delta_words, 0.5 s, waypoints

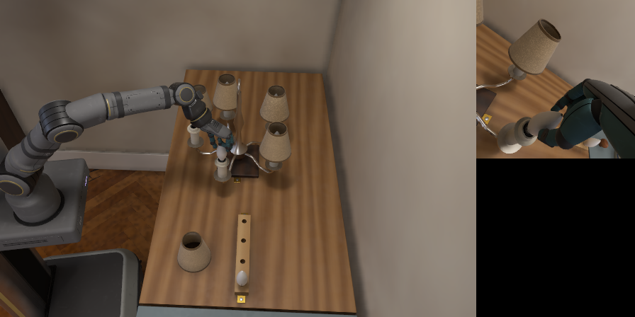R -44 932 852, 1 100 2, 93 0 -37, 17, tips 12 19 104, 13 59 105, 5 38 59. Base. Camera 1165, 0 76 65, 100 -1 0

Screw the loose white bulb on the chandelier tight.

R right 1 close 12t486509500i515492499m500500500 B500500500
